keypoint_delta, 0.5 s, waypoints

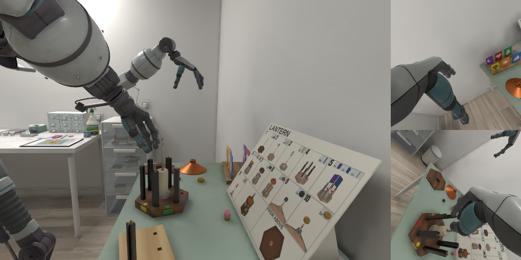R -150 181 673, 44 89 -13, 27 0 96, 16, tips 22 40 153, 34 76 154, 9 76 155. L -43 -27 1228, 0 100 0, -100 0 -7, 119, tips 21 14 152, 30 -130 154, 6 -130 154. Base. Camera 371, 0 18 98, 100 -2 0

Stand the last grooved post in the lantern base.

R482500395477500474493500456t500501500i500500500m500500500 L501500500499499501499500501 B500500500
